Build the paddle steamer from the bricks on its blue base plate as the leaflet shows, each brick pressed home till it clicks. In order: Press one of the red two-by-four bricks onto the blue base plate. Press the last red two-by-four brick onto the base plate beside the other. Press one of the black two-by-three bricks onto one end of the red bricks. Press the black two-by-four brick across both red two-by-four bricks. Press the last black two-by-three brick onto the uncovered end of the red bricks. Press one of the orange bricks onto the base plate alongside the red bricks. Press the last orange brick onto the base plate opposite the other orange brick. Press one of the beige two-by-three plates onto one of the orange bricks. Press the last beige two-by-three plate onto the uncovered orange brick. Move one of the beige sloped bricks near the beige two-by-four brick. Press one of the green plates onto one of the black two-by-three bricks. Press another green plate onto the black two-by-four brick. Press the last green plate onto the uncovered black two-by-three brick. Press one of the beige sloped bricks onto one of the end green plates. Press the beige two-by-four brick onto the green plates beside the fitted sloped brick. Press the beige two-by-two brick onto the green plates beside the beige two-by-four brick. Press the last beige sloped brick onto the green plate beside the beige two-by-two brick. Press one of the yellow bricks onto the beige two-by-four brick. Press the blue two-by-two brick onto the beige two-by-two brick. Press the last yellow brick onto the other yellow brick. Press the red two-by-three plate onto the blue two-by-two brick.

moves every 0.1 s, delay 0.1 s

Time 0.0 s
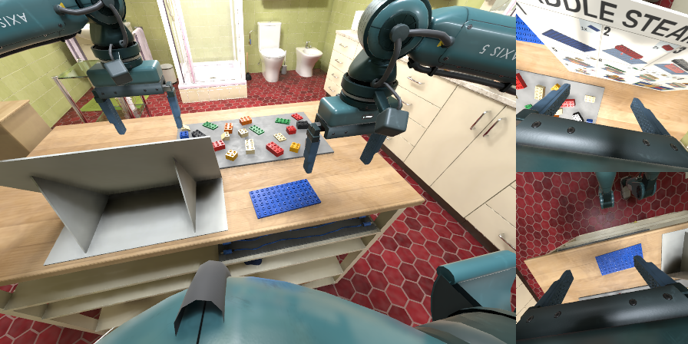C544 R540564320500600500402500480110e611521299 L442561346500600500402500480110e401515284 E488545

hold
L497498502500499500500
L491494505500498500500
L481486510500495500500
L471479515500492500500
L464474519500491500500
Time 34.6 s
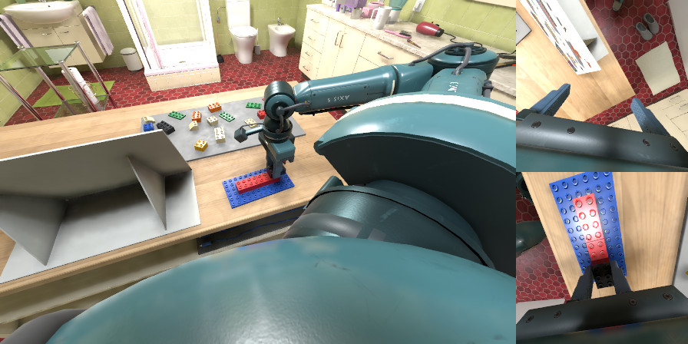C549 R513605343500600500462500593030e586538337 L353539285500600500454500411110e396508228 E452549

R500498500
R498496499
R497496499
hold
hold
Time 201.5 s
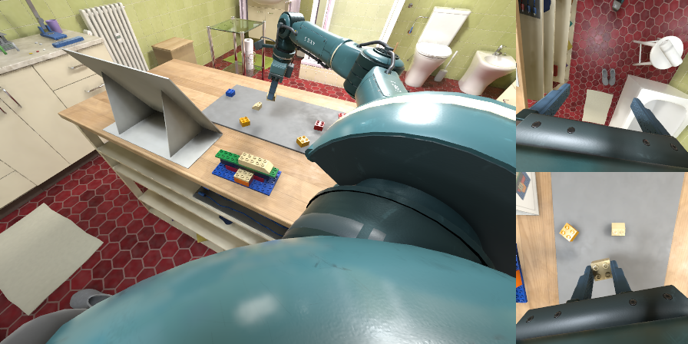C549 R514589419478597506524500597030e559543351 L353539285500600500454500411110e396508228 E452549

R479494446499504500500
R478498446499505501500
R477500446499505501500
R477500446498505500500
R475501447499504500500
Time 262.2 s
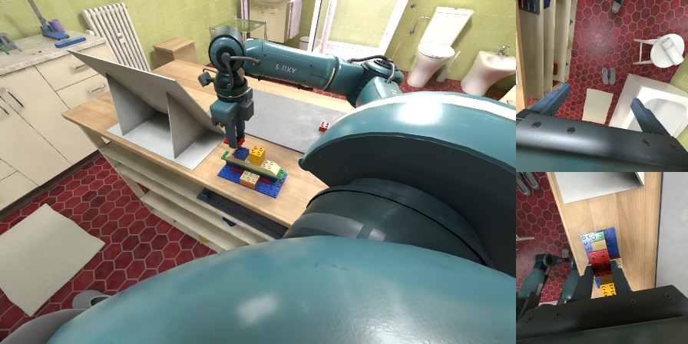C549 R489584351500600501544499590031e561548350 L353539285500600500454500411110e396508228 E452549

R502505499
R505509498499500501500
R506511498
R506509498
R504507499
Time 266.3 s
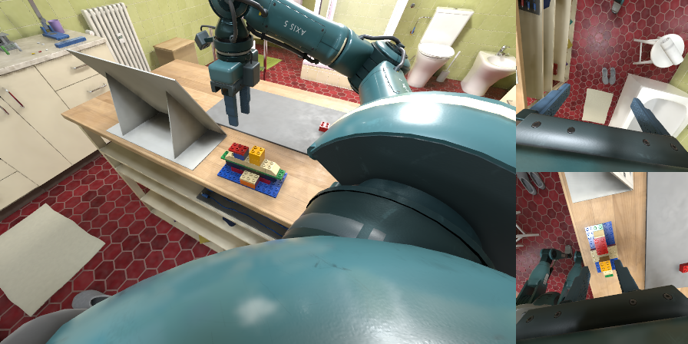C549 R492565350500600500543500590045e561540351 L353539285500600500454500411110e396508228 E452549

hold
hold
hold
hold
hold
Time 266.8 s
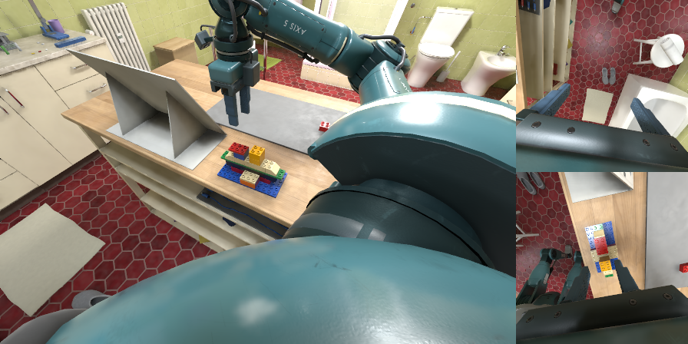C549 R492565349500600499543500590045e561540351 L353539285500600500454500411110e396507228 E452549

hold
hold
hold
hold
hold
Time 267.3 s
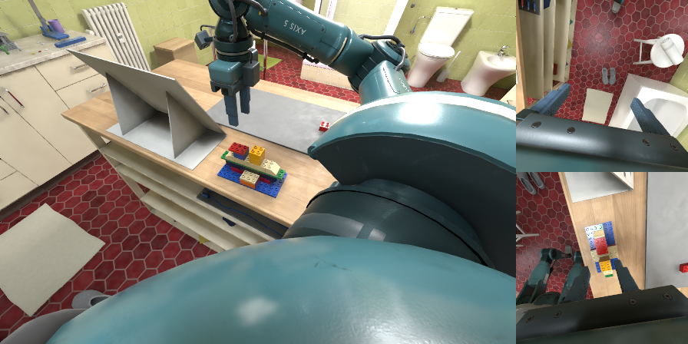C549 R492565349500600499543500590045e561540351 L353539285500600500454500411110e396507228 E452549

done
